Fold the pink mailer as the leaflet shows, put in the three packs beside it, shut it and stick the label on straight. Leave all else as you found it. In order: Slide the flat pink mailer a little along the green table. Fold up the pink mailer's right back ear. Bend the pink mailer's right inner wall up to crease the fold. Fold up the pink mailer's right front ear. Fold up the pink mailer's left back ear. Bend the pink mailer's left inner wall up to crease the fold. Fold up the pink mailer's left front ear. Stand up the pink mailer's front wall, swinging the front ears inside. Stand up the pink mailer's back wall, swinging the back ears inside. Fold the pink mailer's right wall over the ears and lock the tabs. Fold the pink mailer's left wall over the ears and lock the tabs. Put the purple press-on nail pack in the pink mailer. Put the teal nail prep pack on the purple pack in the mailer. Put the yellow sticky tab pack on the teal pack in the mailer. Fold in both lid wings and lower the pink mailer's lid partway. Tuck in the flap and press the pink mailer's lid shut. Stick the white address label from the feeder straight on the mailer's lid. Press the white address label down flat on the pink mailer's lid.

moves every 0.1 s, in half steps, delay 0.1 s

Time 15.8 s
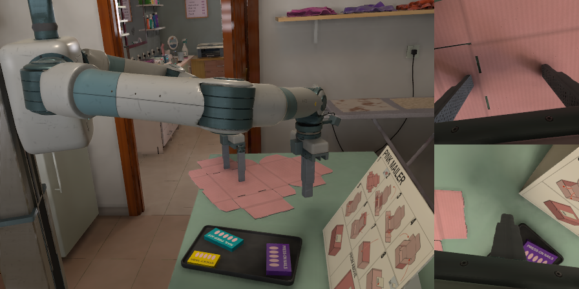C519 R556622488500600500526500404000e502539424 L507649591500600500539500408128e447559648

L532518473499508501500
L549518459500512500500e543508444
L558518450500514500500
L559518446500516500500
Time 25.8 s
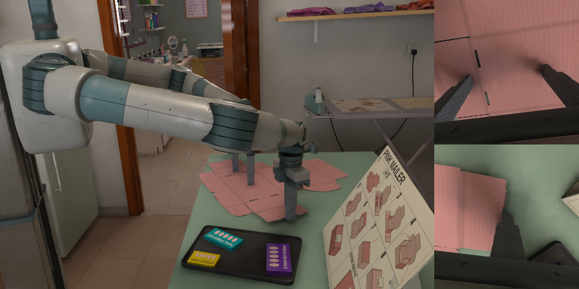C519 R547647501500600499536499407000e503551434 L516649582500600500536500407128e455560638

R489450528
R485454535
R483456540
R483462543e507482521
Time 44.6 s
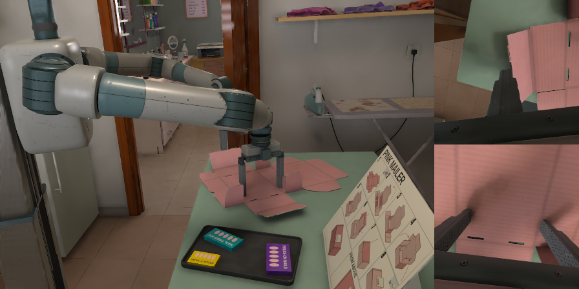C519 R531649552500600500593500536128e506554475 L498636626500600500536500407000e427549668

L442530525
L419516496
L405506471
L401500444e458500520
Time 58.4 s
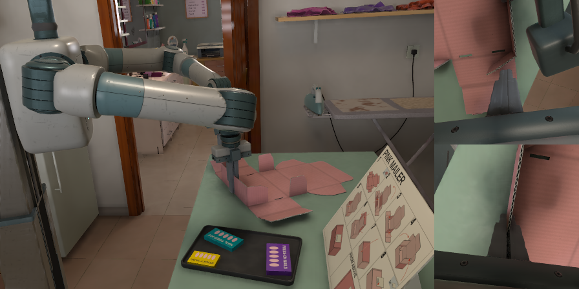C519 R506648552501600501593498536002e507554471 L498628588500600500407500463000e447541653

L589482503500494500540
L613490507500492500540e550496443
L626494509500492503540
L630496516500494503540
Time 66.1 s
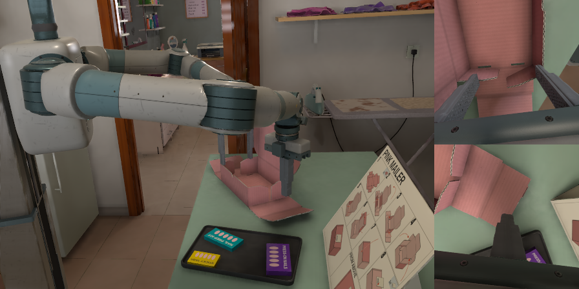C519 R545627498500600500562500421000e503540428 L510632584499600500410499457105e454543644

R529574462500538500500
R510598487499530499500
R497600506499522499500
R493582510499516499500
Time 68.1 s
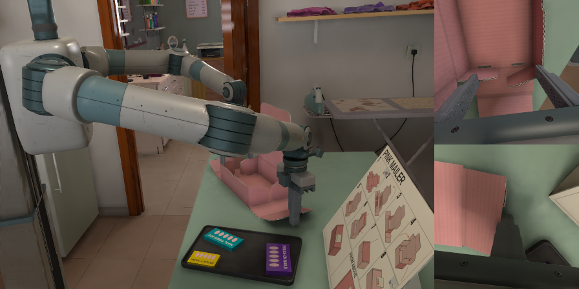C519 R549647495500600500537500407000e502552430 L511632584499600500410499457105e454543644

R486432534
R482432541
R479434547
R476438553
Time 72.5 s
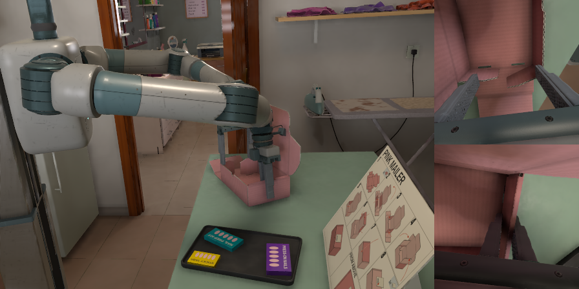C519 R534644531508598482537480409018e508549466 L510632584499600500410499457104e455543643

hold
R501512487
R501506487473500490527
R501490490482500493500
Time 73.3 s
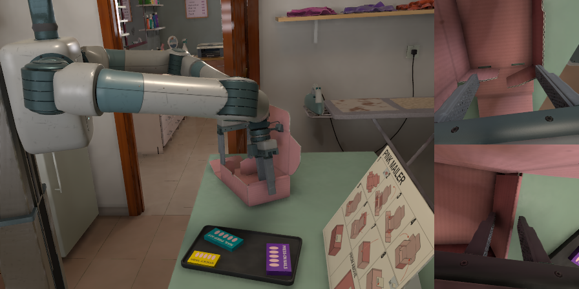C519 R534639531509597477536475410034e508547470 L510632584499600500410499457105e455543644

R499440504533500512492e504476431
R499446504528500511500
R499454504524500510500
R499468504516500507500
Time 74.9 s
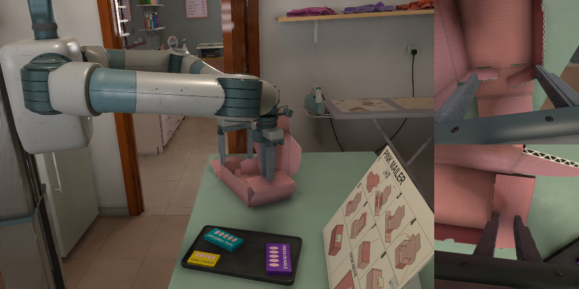C519 R534627532500600499538499407026e508541453 L511632583499600500410499457105e455543644

hold
R501482496
R506466489
R508452480
R510452473
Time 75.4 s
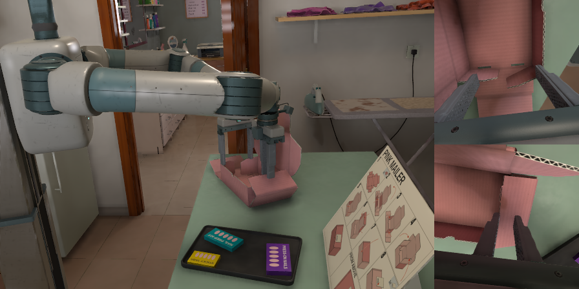C519 R534624531500600499538499407026e508540452 L511632583499600499410499457105e455543644

R518460456
R526470439501500501540
R535482419501500501540e490488436
R539490409500500500531e488488435
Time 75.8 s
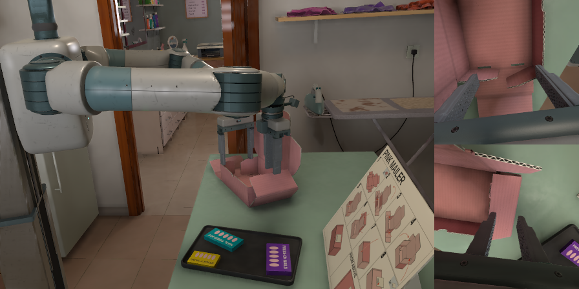C519 R538617523500600500538500407054e508537446 L511632583499600499410499457105e455543644

R536494418
R528496435
R518496462
R508496483500500500500
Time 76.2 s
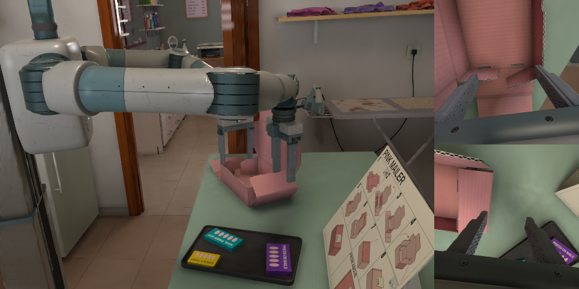C519 R543616509500600500538500407070e505535435 L511632583499600500410499457105e454543644

hold
hold
hold
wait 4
R493516518
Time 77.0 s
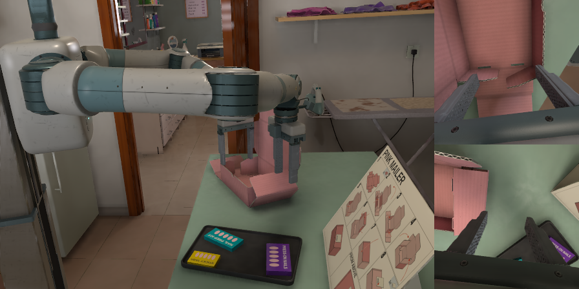C519 R544616507500600500538500407070e505535433 L511632583499600500410499457105e455543644

R486534534
R481550545
R478554548
R478544551
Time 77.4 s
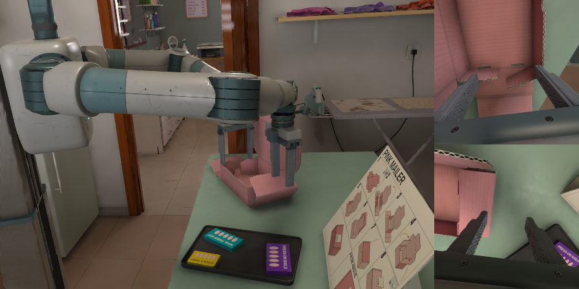C519 R542622513500600500538500407070e506538437 L511632583499600500410499457105e455543644

R476532553
R476518555e507510547
R475514557
R475516557
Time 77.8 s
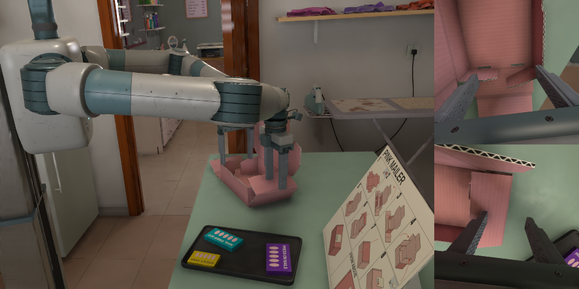C519 R538628522500600500538500407070e507542444 L511632583499600500410499457105e455543644

R476520555
R478524551
R481526545500500500496
R485532533496500499500
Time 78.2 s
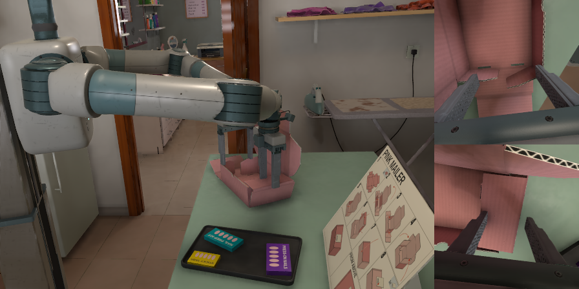C519 R534631531500600500538500407070e508544452 L511632583499600500410499457105e455543644

R490542521491500497490
R494556509487500496500
R500566494484500493489e498524542
R507578482480500492500
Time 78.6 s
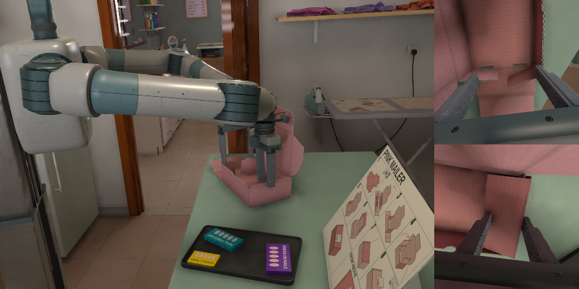C519 R533634536501600497538496407054e508546459 L512632584501600500410501456104e455543644

R508590474476500490483
R510592473
R506504503500500500500 L506504503499500501500
R506504503501500501510
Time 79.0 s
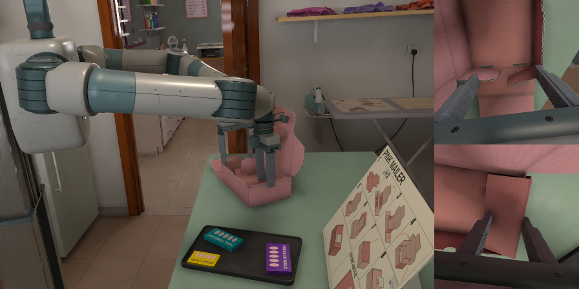C519 R533634536502600495538495408054e508545461 L511631584502600500410501456104e455544643

hold
R497508500487500496506
hold
hold
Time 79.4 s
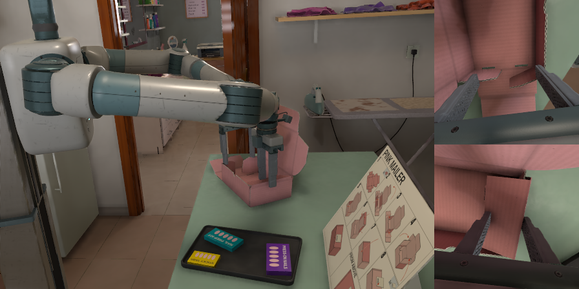C519 R534634537500600499538498408056e508546459 L513631584502600500410502456105e454543644

hold
hold
L497508497500500503500
R497506494
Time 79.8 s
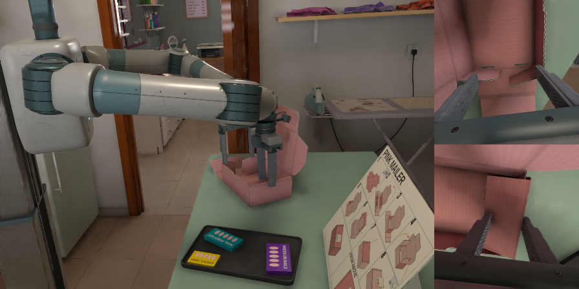C519 R534634537501600497538497408055e508546460 L513631584502600500410502456105e454543644

hold
R497506494497500500460 L496506499
R496506493497500500460 L493510499499500504500
R496508493496500499512 L487514499499500507500
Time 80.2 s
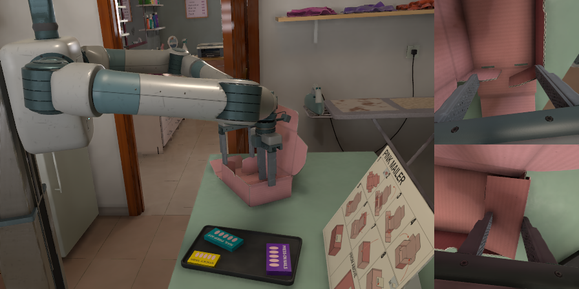C519 R534633537501600499538498408050e508545460 L512631584502600500410502456105e454543644

R493512493490500496500 L486520497
R493508496489498494500 L486526500
L487528502
hold
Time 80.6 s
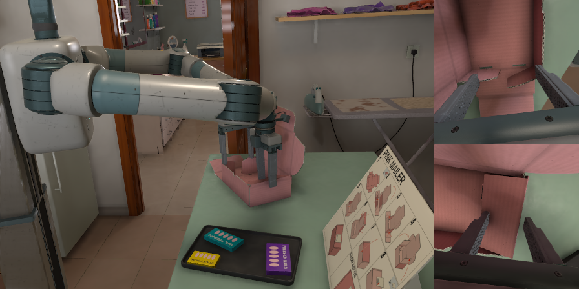C519 R534633536502600497538496408064e508545459 L512632584501600500410501456104e455543644

hold
hold
R496526493494498503500 L489528503
R497542492492498503491e497518523 L487530502
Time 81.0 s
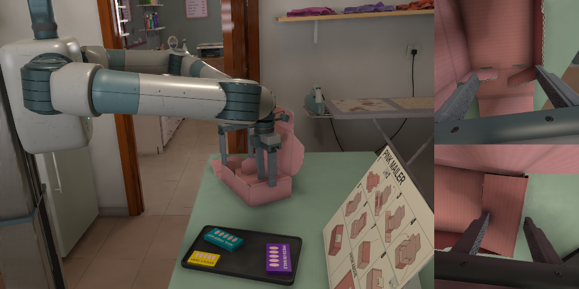C519 R534633536503600496538496408064e508545460 L512632584501600500410500456104e454543644

R498558487489498500500e496526527
R503574475483500497490e495530528
R508586466477500495500
R510598459473500493484
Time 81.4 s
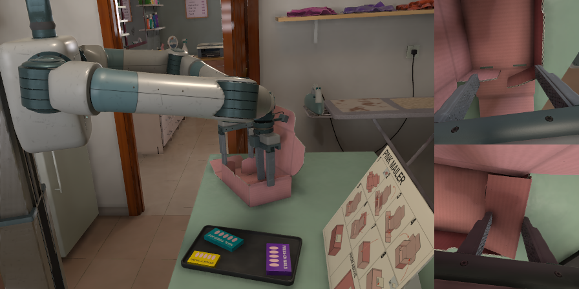C519 R533634538502600496539495408053e508545462 L512632584502600499411501455103e455543643

R506504500500500500500 L506504500500500500500
R506504500501500501500
R506506500497500500510
R499508499490500496505
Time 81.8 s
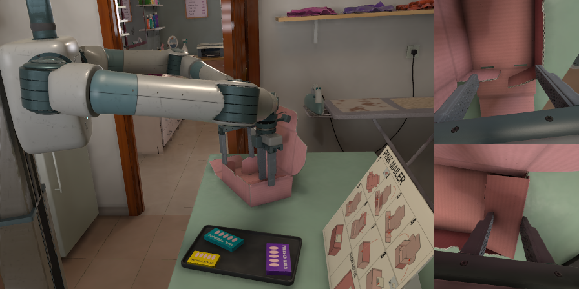C519 R534634538500600501539501408050e508547459 L513631584502600500411501455104e454544644

hold
hold
hold
hold
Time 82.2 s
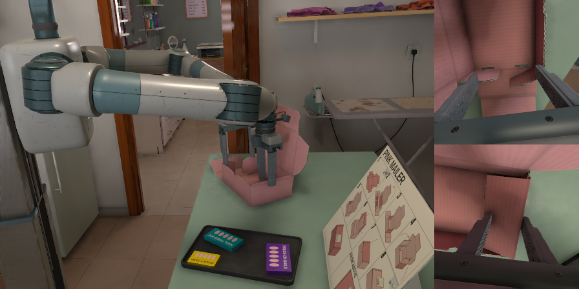C519 R534634538502600497539497408054e508546461 L513631584503600500411502455105e454543644

R499494496496500499507 L496510499
R499482496496500499516e502484510 L494512500499500504500
R499468496e503476508 L490514502
R499460499 L487516502499498507500
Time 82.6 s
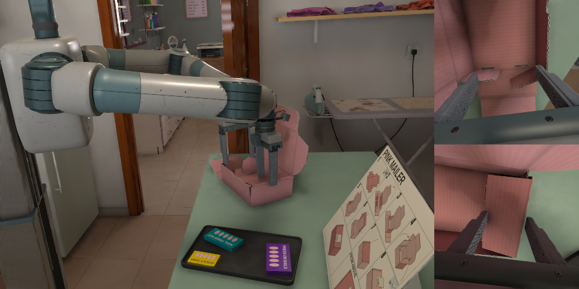C519 R534632538502600496539496408070e508545461 L513631584502600500411502455105e454543644

R494456506 L486518503
R490454516500498500500 L489520503499498507500
R486456523 L490522504
R485460527 L492524503
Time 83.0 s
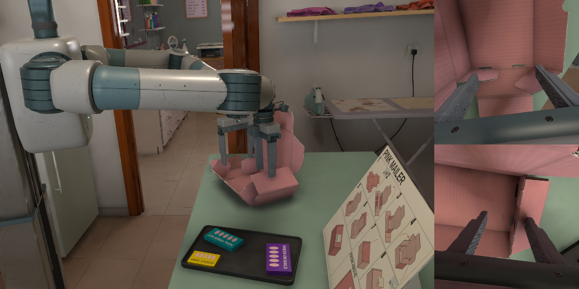C519 R533625539502600496540496408070e509540462 L511632584501600500411501454104e454543644

R489476520
hold
hold
R500500500
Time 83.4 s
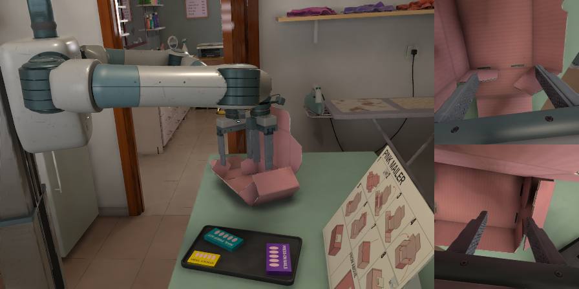C519 R531620542502600496540495409070e509538464 L511632583502600500411502454104e454544644

hold
hold
hold
R501500501
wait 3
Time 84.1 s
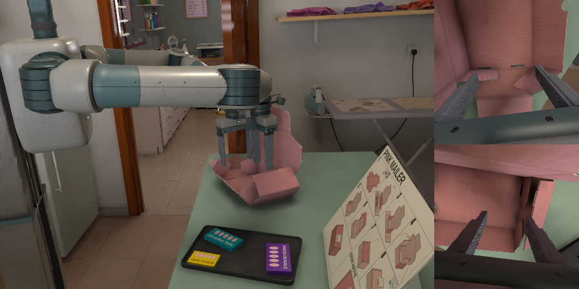C519 R531620542502600496540495409070e509538464 L511632583502600500411502454104e454544644

R479504490 L496520507496500510500
R455510481501500501480 L494518506496500510503
R425516468e500506458 L494518506494500511500
R403520461503500503500e498508448 L494518506496500513500
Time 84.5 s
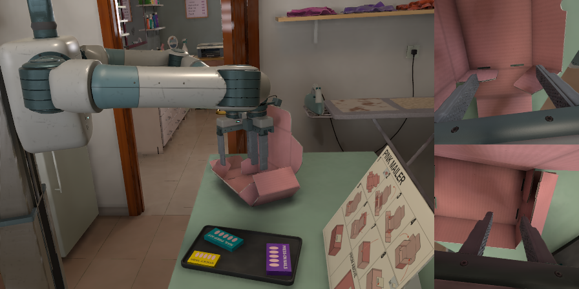C519 R526621540502600496540496409050e509538462 L511632584501600500411501455107e454544644

R389520456504500504500e495512442 L494516506494502514500
R388522454e494518443 L493516507494502514500
R402534460504500504500e494522455 L493516507493502513500
R422548468e494530469 L492518506493500513505
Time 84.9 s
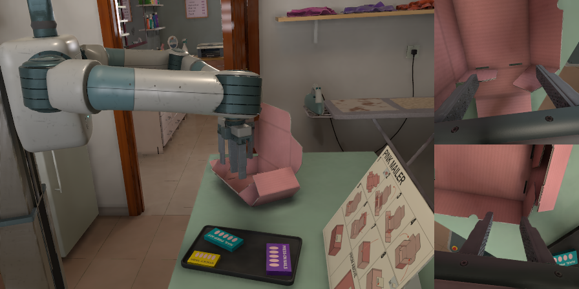C519 R508625533501600499540498408050e508540452 L510632584497600498410496456107e454543644

R453560482e494540486 L493516507496500513500
R479564493 L496518507496500513500
R503554503 L494518506496502513500
R516532507 L494518506494502511500
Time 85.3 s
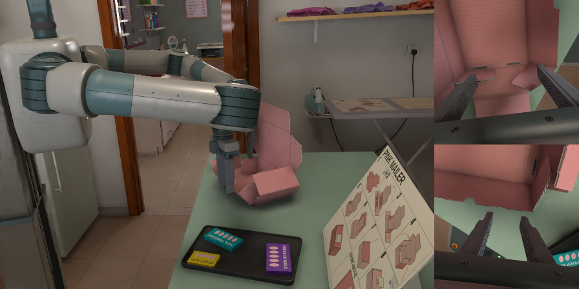C519 R500635530500600500540500408050e507546448 L510631584494600497410493457111e454544644

R526506514 L494518506
R531490517
R537482519
R540482519
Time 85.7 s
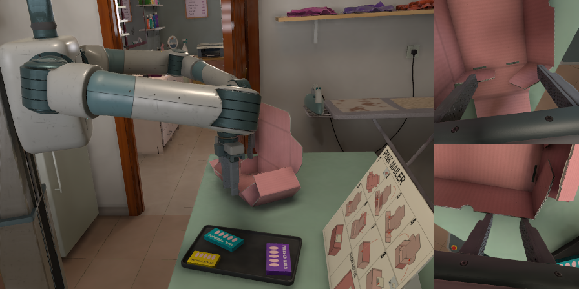C519 R504637532500600500540500408050e507548450 L510631584493600496409491458111e454544644

R540486519
R536490518
R526494514
hold
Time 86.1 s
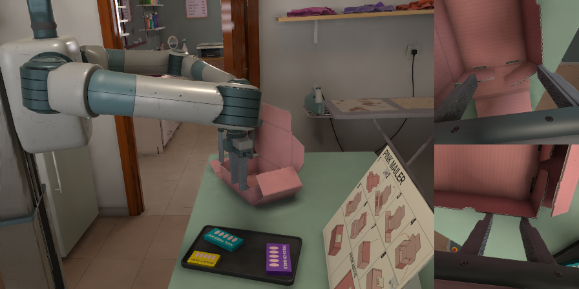C519 R511634534499600500540500409050e507546452 L510631584492600496410491458111e454544644

hold
hold
R503508503 L497518503497496509500
R506516506 L499518501497494509500
R509522506 L500518500497492509500
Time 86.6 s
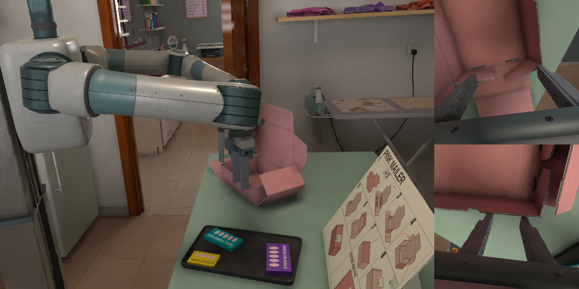C519 R512634535500600500540500409050e508546453 L510631584492600496410491458111e454544643

R510524507 L500518500499492507500
R510524507 L499518499499492507500
R509522506 L499520499497492506500
R506516503500502500500 L499522501500494500500
